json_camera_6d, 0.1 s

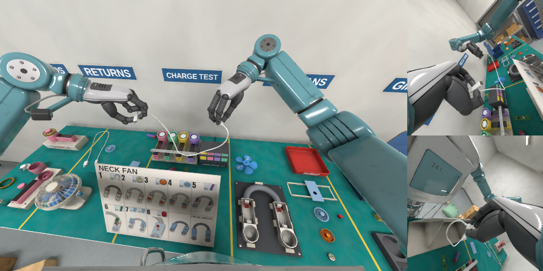R 50 -48 410, -27 80 53, -74 17 -65, 11, tips 14 31 125, 20 57 125, 4 58 125. L -191 -47 409, 33 59 74, -91 42 7, 0, tips 18 -35 105, 19 -56 107, 6 -45 63. Base. Head 0 46. Camera 654, 0 -70 -72
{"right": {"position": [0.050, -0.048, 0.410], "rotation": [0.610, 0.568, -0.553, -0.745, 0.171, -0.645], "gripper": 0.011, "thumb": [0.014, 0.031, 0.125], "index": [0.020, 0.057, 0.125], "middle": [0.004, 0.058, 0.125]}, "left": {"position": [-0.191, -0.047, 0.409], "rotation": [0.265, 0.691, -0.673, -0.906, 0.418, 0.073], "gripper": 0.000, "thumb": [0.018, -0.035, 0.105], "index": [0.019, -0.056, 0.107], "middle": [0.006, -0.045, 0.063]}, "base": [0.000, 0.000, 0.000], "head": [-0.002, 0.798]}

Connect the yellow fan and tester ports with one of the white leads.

{"right": {"position": [0.049, -0.048, 0.409], "rotation": [0.610, 0.568, -0.553, -0.745, 0.172, -0.645], "gripper": 0.001, "thumb": [0.017, 0.052, 0.117], "index": [0.020, 0.043, 0.119], "middle": [0.005, 0.051, 0.122]}, "left": {"position": [-0.193, -0.047, 0.409], "rotation": [0.265, 0.690, -0.673, -0.905, 0.419, 0.073], "gripper": 0.000, "thumb": [0.020, -0.048, 0.099], "index": [0.022, -0.043, 0.099], "middle": [0.006, -0.044, 0.063]}, "base": [0.000, -0.017, 0.003], "head": [-0.001, 0.798]}
